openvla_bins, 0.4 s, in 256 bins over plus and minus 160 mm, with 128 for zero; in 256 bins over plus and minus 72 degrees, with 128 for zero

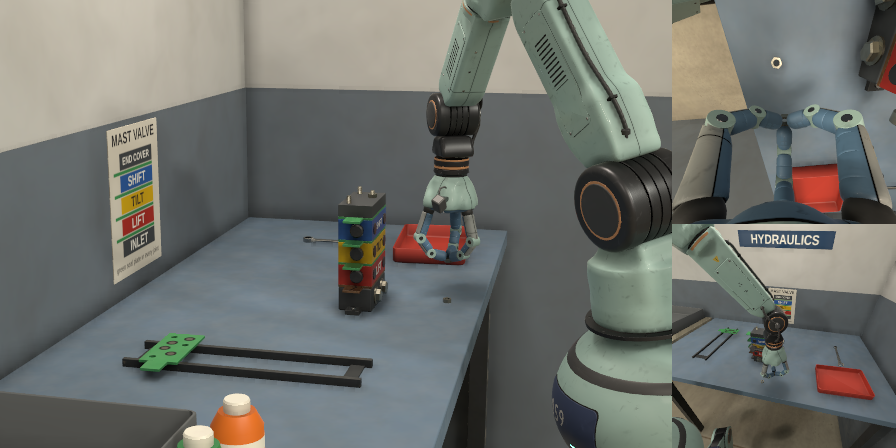R 196 61 1762, 0 98 21, -66 -16 73, 7, tips 0 -11 133, 11 6 133, -9 6 133. Base. Camera 505, 0 -98 -22

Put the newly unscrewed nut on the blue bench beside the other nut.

131 160 136 128 142 131 0 128 128 128 127 128 127 128 128 128 128 128 128
